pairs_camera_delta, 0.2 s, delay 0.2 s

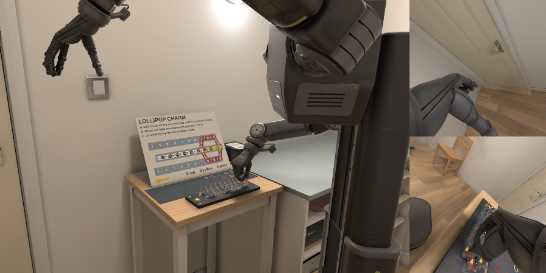R 148 174 1099, -1 97 23, -82 12 -56, 0, tips 14 36 91, 16 44 93, 6 38 53, -8 36 47, -18 35 43. L -281 -144 619, -1 97 23, 100 3 -7, 81, tips 13 10 103, 18 -89 104, 3 -89 105, -11 -90 102, -24 -88 86. Base. Camera 466, 1 -97 -23

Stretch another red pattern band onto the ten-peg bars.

R: position x=+9 y=+3 z=+3 rotation rx=+0.1 ry=+0.0 rz=+0.0 thumb thumb_x=+1 thumb_y=+7 thumb_z=-4 index index_x=+2 index_y=-8 index_z=-5 middle middle_x=+0 middle_y=+0 middle_z=+0 ring ring_x=+0 ring_y=+0 ring_z=+0 little little_x=+1 little_y=-1 little_z=+1 | L: position x=+0 y=+0 z=+0 rotation rx=+0.0 ry=+0.0 rz=+0.1 | base forward=+0 left=+0 turn_left=+0.0
